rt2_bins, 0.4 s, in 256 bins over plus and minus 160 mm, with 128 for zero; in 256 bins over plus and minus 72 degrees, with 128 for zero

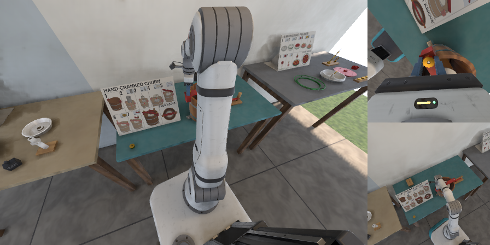R 523 -166 972, 0 0 -100, 87 -49 0, 29. Base. Camera -7 117 1413, 57 -27 -77, -43 -90 0

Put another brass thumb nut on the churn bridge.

0 128 128 128 128 128 128 153 128 128 128
